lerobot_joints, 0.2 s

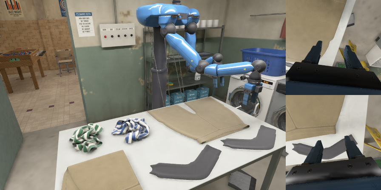R joints 1 43 61 0 -104 29, 672 -229 1012, 0 0 -100, 50 86 0, 60. L joints -26 2 121 1 -108 -4, 429 40 992, 21 -12 -97, 51 86 0, 60. Torso joints 769. Base. Camera 706 -1368 1476, -56 73 -39, 80 59 -3
{"right_j1.pos": 1.4, "right_j2.pos": 43.2, "right_j3.pos": 61.1, "right_j4.pos": 0.1, "right_j5.pos": -104.5, "right_j6.pos": 28.9, "right_grip.pos": 64, "left_j1.pos": -26.4, "left_j2.pos": 1.8, "left_j3.pos": 120.5, "left_j4.pos": 0.8, "left_j5.pos": -108.3, "left_j6.pos": -3.7, "left_grip.pos": 64, "t1.pos": 768.5, "forward.pos": 0.0, "left.pos": 0.0, "turn_left.pos": 0.0}

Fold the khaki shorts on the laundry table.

{"right_j1.pos": 1.5, "right_j2.pos": 43.1, "right_j3.pos": 61.4, "right_j4.pos": 0.1, "right_j5.pos": -104.5, "right_j6.pos": 28.8, "right_grip.pos": 64, "left_j1.pos": -26.5, "left_j2.pos": 1.8, "left_j3.pos": 120.6, "left_j4.pos": 0.7, "left_j5.pos": -108.3, "left_j6.pos": -3.6, "left_grip.pos": 64, "t1.pos": 768.5, "forward.pos": 4.7, "left.pos": 3.9, "turn_left.pos": 0.0}
